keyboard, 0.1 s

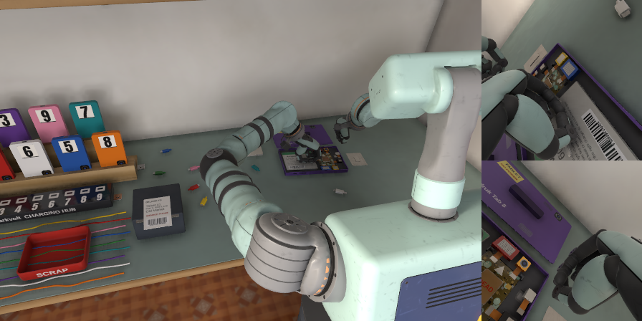R 330 636 877, 0 100 0, -10 0 100, 0, tips 11 39 91, 18 30 83, 5 36 59. L 223 682 823, 0 100 0, -100 0 -10, 0, tips 15 -34 86, 17 -45 86, 5 -36 60. Base. Camera 683, 1 63 77, 100 -1 0

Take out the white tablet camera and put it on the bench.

-
